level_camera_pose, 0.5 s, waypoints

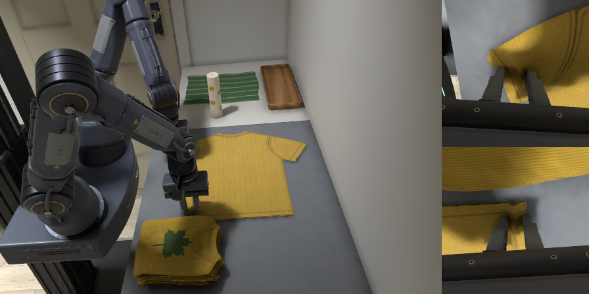R -140 744 699, 1 100 0, -100 1 -2, 21. L -209 743 942, 0 100 0, 100 0 1, 30. Base. Camera 1538, -5 61 79, 100 8 0
R465686425501600500400501498021 L448686486500600500600500501030 B500500500

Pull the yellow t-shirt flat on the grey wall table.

R466687425500600500400500498010 L449686486500600500600500501010
